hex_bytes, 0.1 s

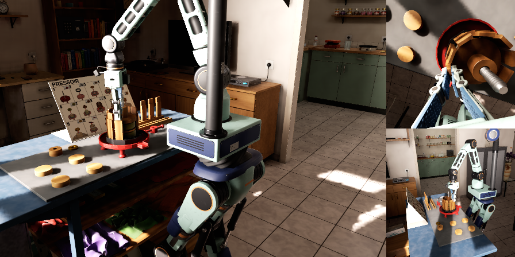R -297 381 1250, 0 100 0, 8 0 100, 7. Base. Camera 1363, 0 33 94, 100 -1 0

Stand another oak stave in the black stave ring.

801800804800800800D79800800800
